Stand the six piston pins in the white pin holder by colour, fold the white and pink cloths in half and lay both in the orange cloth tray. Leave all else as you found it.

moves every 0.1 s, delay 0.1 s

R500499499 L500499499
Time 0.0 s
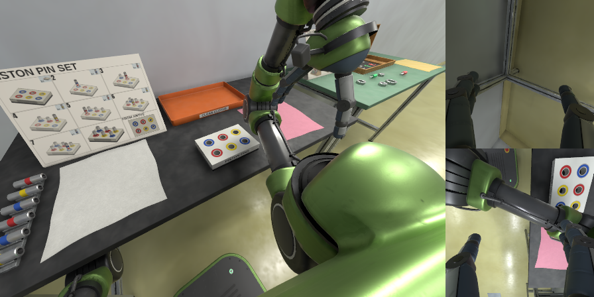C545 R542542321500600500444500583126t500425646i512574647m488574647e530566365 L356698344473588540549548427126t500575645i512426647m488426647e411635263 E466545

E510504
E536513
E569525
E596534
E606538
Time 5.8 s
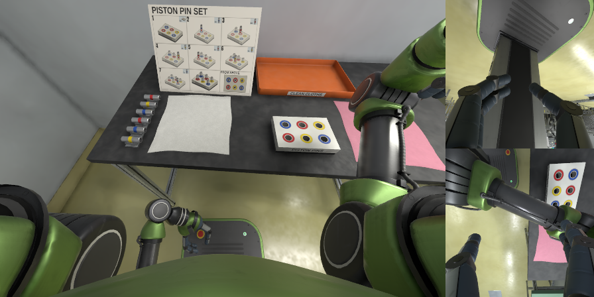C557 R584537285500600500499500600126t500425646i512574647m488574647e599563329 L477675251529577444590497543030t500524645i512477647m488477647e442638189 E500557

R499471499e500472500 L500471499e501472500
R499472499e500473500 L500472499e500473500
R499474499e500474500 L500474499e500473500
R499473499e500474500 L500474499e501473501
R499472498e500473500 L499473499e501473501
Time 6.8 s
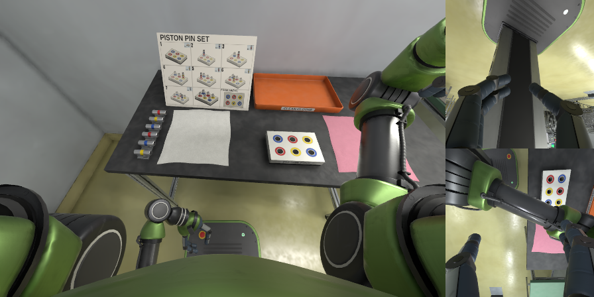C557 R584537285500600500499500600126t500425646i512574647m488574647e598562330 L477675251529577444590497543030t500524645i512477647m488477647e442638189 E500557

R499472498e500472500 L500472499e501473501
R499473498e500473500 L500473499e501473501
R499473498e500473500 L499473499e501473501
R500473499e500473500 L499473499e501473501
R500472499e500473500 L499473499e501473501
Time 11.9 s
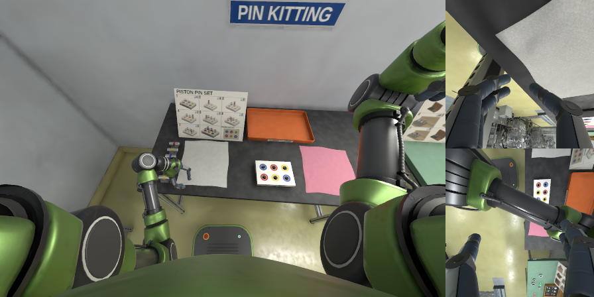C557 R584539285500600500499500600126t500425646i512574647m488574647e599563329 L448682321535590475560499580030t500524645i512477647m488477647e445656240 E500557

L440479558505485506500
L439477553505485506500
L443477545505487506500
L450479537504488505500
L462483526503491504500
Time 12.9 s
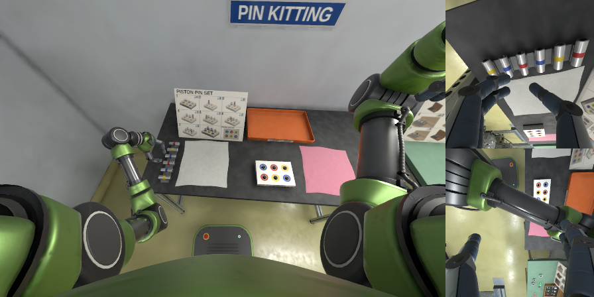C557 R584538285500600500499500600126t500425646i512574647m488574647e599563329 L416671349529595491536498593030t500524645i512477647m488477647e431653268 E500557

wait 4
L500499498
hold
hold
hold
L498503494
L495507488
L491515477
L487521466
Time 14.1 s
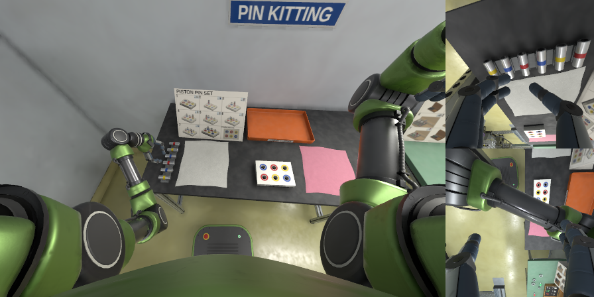C557 R584539285500600500499500600126t500425646i512574647m488574647e599563329 L416671348529595491536497593030t500524645i512477647m488477647e431653267 E500557

L486526458
L487527456501500500500
L490522462
L494516472
L497509483
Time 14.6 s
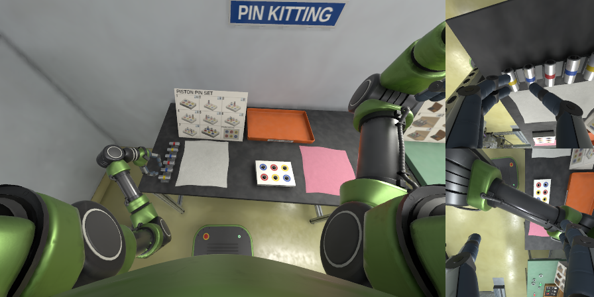C557 R584538285500600500499500600126t500425646i512574647m488574647e599563329 L411681333529595492536497593030t500524645i512477647m488477647e436656255 E500557

hold
hold
hold
hold
L499509499
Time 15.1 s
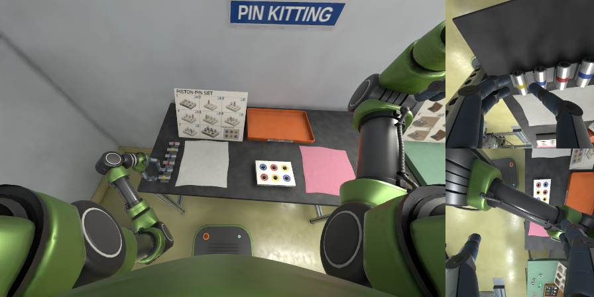C557 R584539285500600500499500600126t500425646i512574647m488574647e599563329 L410683329529595492536497593030t500524645i512477647m488477647e438656252 E500557

L498518500500499501500
L498523500
L499523499
L499518499500500500500
L500514499
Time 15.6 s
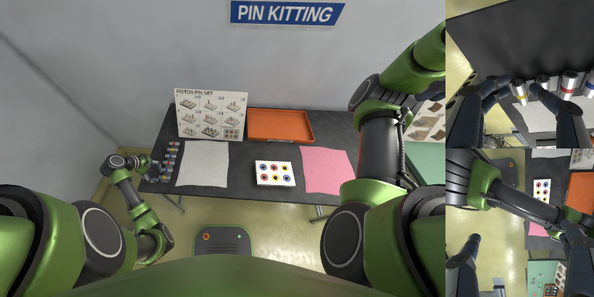C557 R584538285500600500499500600126t500425646i512574647m488574647e599563329 L410689330529596492536497593030t500524645i512477647m488477647e439656251 E500557

hold
Lt500497501i500504500m500504500
Lt500497501i500505500m500505500
Lt500497501i500505500m500505500
Lt500496500i500505500m500505500
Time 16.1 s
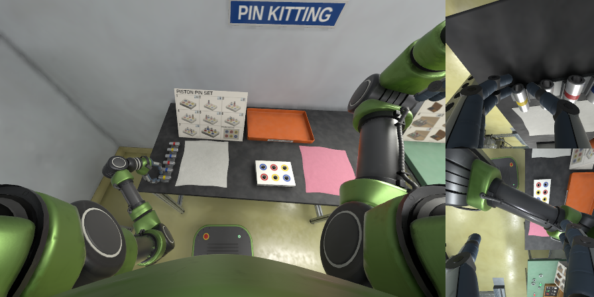C557 R584539285500600500499500600126t500425646i512574647m488574647e599563329 L410693330529595492536497593022t500519645i512480647m488481647e440656251 E500557

Lt500495500i500505500m500505500
Lt500495500i500505500m500501500
Lt500501500i500505500
Lt500501500i500505500m500500499
Li500505500
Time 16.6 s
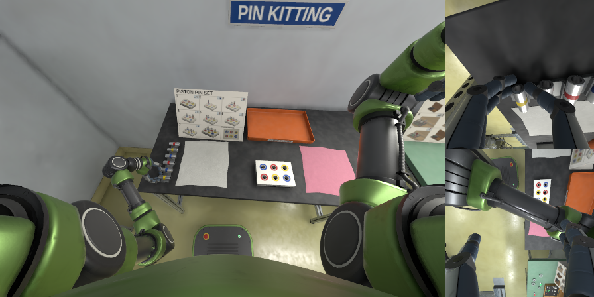C557 R584538285500600500499500600126t500425646i512574647m488574647e599563329 L410693330529595492536497593015t500517646i512487647m488482647e440656251 E500557

Li500505500
Li500505500
Lt500499500i500503500
Lt500491497i500505498m500507498
Lt500483493i500510495m500513496
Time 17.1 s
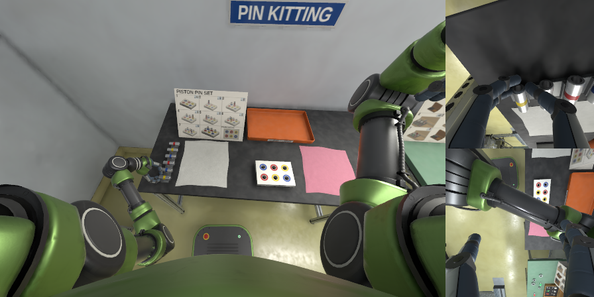C557 R584538285500600500499500600126t500425646i512574647m488574647e599563329 L410693330529595492536497593013t500517646i512493647m488481647e440656250 E500557

L500499499500500501500t500479489i500513492m500517493
L501495499500500506500t500483491i500510494m500519492
L503491499501500512500t500485493i500507497m500522491
L505487498501500521500i500505498m500524491
L508484498501500527500
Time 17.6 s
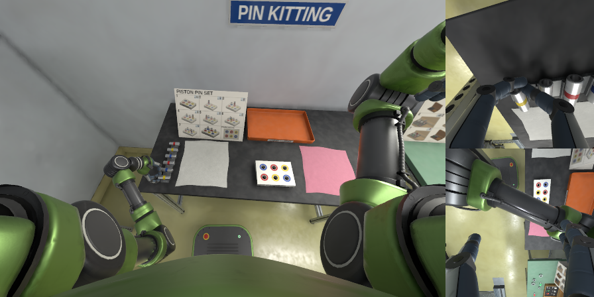C557 R584538285500600500499500600126t500425646i512574647m488574647e599563329 L410692329521597492536500593002t500510643i512503642m488480647e441656249 E500557

L511483498502500532500t500486494
L513483498502500535500
L515483499502500537500
L515482498502500537500
L516479499503501536500
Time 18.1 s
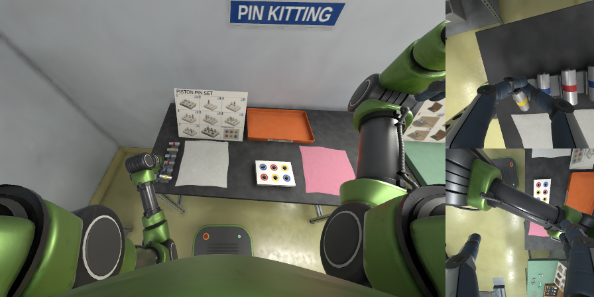C557 R584539285500600500499500600126t500425646i512574647m488574647e599563329 L414685329476597493532515593002t500511643i512503642m488480647e446656239 E500557

L516476498503501535500
L515474499503501532500
L513474498502500528500
L509480499502500519500
L505488499
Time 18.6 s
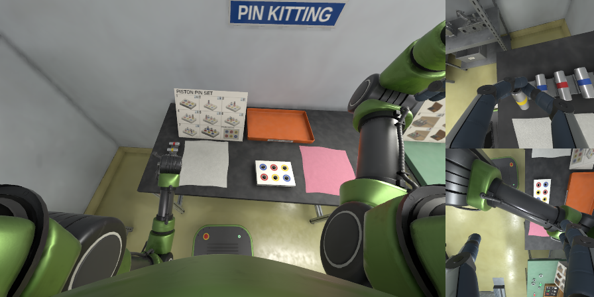C557 R584539285500600500499500600126t500425646i512574647m488574647e599563329 L419677329438579496525524594002t500511643i512503642m488480647e442656233 E500557

hold
hold
Lt500486495m500523490
L499499499
hold
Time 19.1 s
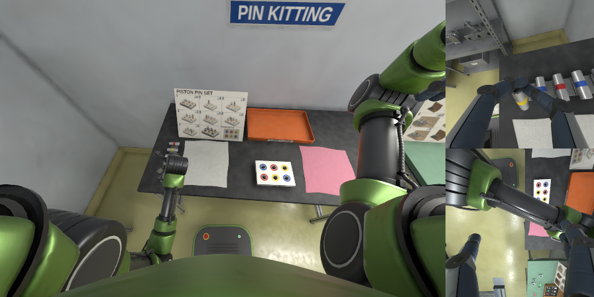C557 R584539285500600500499500600126t500425646i512574647m488574647e599563329 L420674329432573497523526594002t500511644i512503642m488480647e441656233 E500557

hold
L499499499
Lt500485493i500505498m500524490
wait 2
L499493499
L500487501
L509482510500504501500
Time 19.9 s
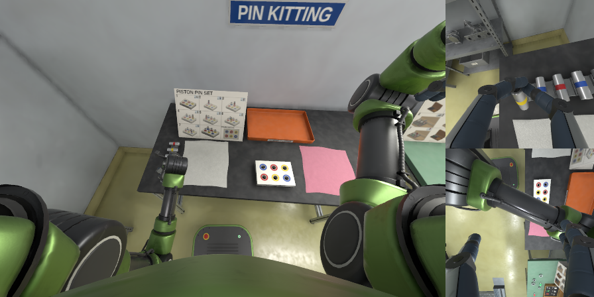C557 R584539285500600500499500600126t500425646i512574647m488574647e599563329 L420673329432573497523526594002t500511644i512504642m488481647e441656233 E500557

L520482521500509501500
L534489533500516502500
L545497542500520503500
L554504545500523503500
L559506545501523503500
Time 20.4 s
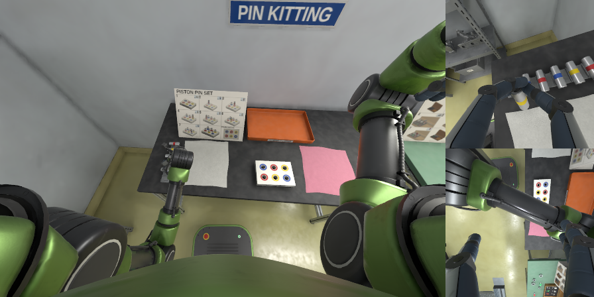C557 R584539285500600500499500600126t500425646i512574647m488574647e599563329 L429668339430571506535526590002t500511644i512504642m488481647e442657241 E500557

L563506542501523503500
L566505538502523503500
L569504534502523502500
L570504530502523502500i500505497m500525489
L572503526502522502500
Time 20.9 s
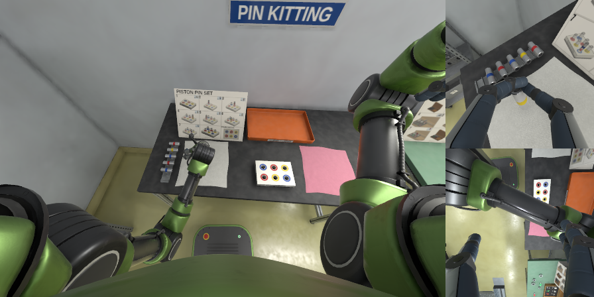C557 R584539285500600500499500600126t500425646i512574647m488574647e599563329 L454671356432567529560528575002t500511644i512504642m488481647e447656253 E500557

L573503522501522502500
L574502518502521502500
L575501514502521502500
L576500510502521502500
L576500506502521501500
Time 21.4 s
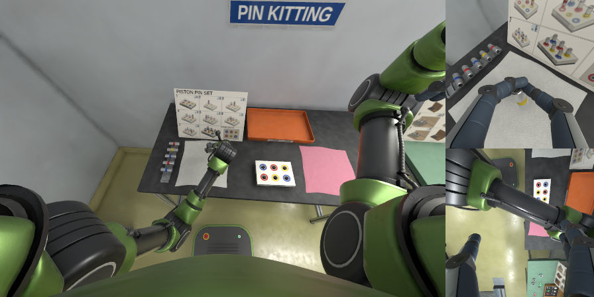C557 R584539285500600500499500600126t500425646i512574647m488574647e599563329 L484672366441564550578529555002t500511644i512504642m488481647e454655261 E500557

L577499502502521501500
L576498498502520501500t500486494
L576497494503520501500
L576497490503519501500
L576497486503519501500
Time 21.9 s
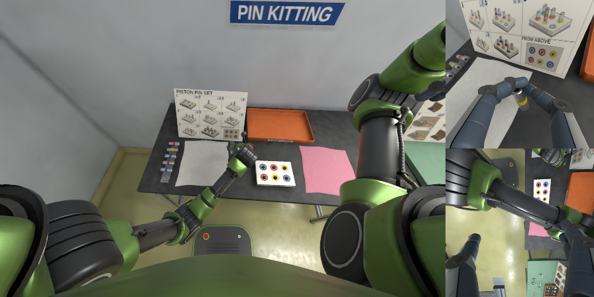C557 R584539285500600500499500600126t500425646i512574647m488574647e598563329 L515672368456561566590531532002t500512645i512504642m488481647e464652266 E500557

L575496483503519501500
L574496479502519500500
L573495477502518500500
L571494473503518500500
L570494470503518500500
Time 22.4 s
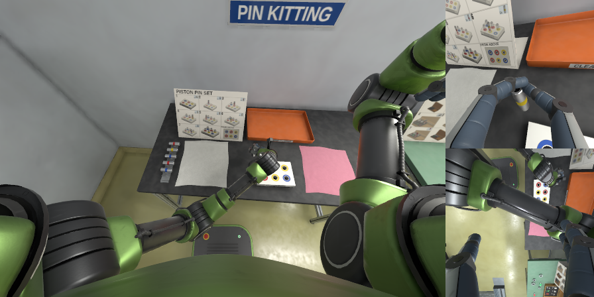C557 R584539285500600500499500600126t500425646i512574647m488574647e598563329 L543671363472558577594531511002t500512645i512504642m488481647e475648268 E500557

L569494466503518500500
L567493464503517500500
L561493464502516500500
L554493466502514500500
L540494472502511500500
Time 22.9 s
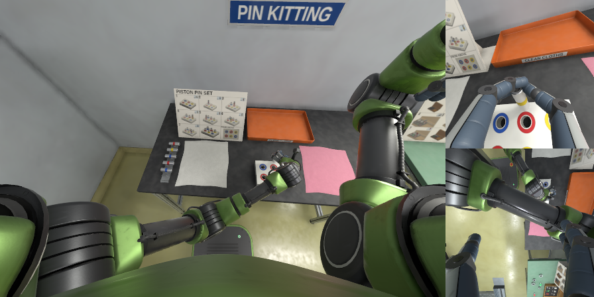C557 R584539285500600500499500600126t500425646i512574647m488574647e598563329 L575668350492554584594532488002t500512645i512504642m488481647e485644267 E500557

L527496479501508500500
L515497487
hold
L502499497500501499500
Lm500526488
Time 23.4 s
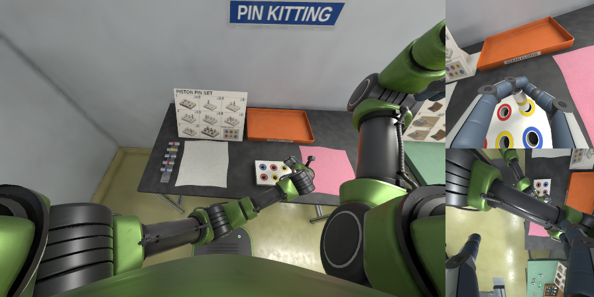C557 R584539285500600500499500600126t500425646i512574647m488574647e597563329 L586667342501553585592533478002t500512645i512504642m488481647e490641265 E500557

L499499499
hold
L498501500501501500500
L498505501502501500500
L498509501
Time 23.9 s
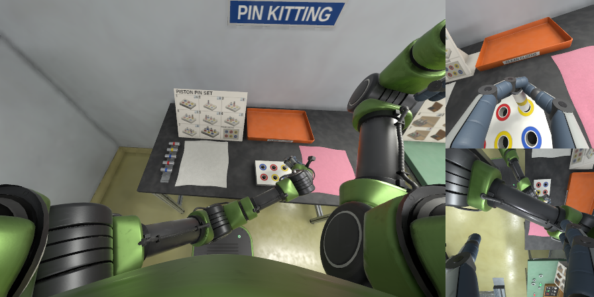C557 R584539285500600500499500600126t500425646i512574647m488574647e598563329 L587667342502553585592532478002t500512645i512504642m488481647e490642265 E500557

L499512500
L499512499501501500500
L499511499
L499509500
L499506501500500500500
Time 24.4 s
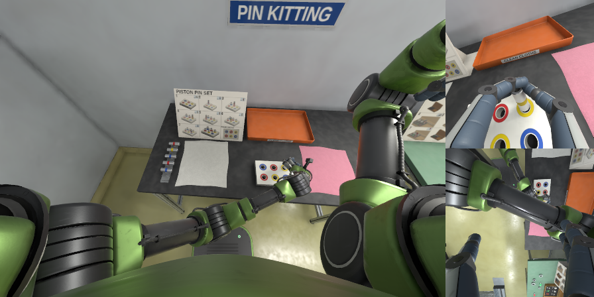C557 R584539285500600500499500600126t500425646i512574647m488574647e598563329 L587672343503551586592533477002t500512645i512504642m488481647e489642265 E500557

L499503502501500500500
L500501503503500500500
L499502501506500499500
L499503496510500499500
L497506490514500498500
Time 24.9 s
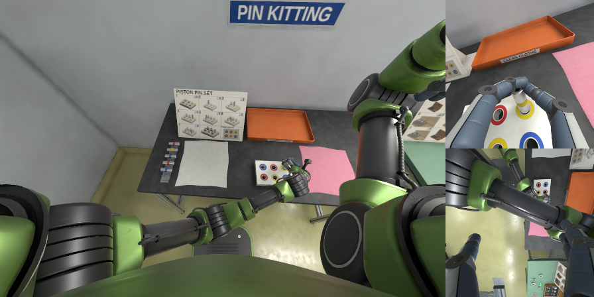C557 R584539285500600500499500600126t500425646i512574647m488574647e598563329 L587674344503549587592533478002t500512645i512504642m488481647e489642265 E500557

L497506485518500497500
L497506485516500498500
L498503489511501498500
hold
hold
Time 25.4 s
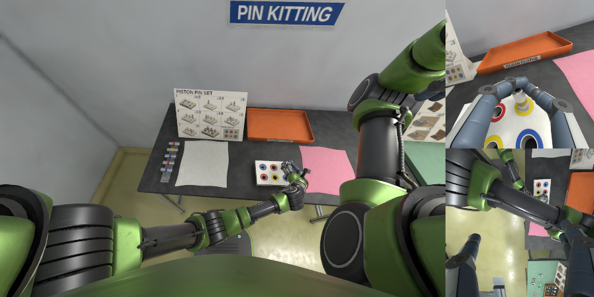C557 R584539285500600500499500600126t500425646i512574647m488574647e598563329 L586676340504531595593535485002t500512645i512504642m488481647e486645261 E500557

L499499499501500500500t500486495
hold
hold
L498503499498499499500
L498506500497499498500t500484493m500524489
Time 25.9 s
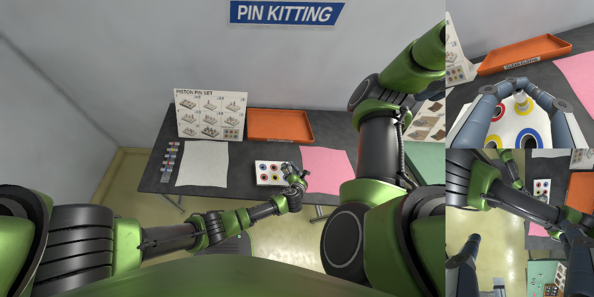C557 R584539285500600500499500600126t500425646i512574647m488574647e598563329 L586676340504529596593534485002t500513646i512505641m488483646e486645260 E500557

L498508500497499498500
L498508500t500488495i500502499m500518493
Lt500496499i500501500m500506498
Lt500501500i500499500m500499500
Lt500502500i500498500m500498500
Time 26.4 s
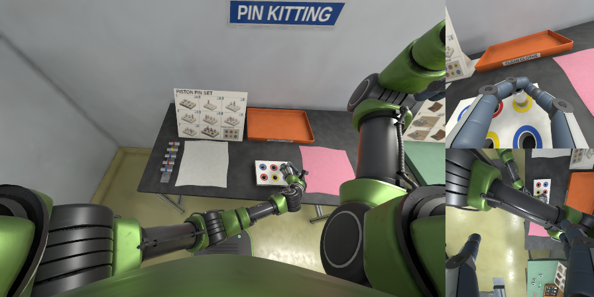C557 R584539285500600500499500600126t500425646i512574647m488574647e598563329 L586679340504532595593532485003t500514646i512505642m488482646e486645261 E500557

Lt500503500i500496500m500498500
Lt500504500i500495501m500497500
Lt500509500i500480504m500490500
Li500478504m500491500
Lt500505499i500481503m500495500
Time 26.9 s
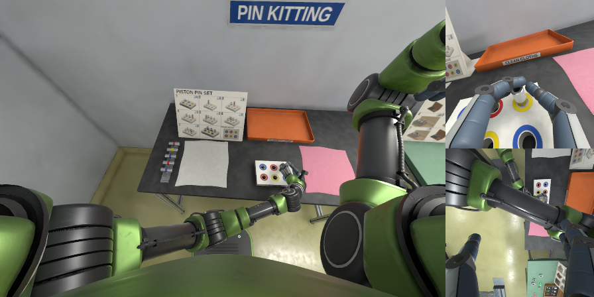C557 R584539285500600500499500600126t500425646i512574647m488574647e598563329 L586679340504532595593532485015t500519646i512498643m488477647e486645261 E500557

Li500489502m500501500
Li500494501m500504500
L499493499m500505500
L497486501499499500500m500504500
L488480506497496499500
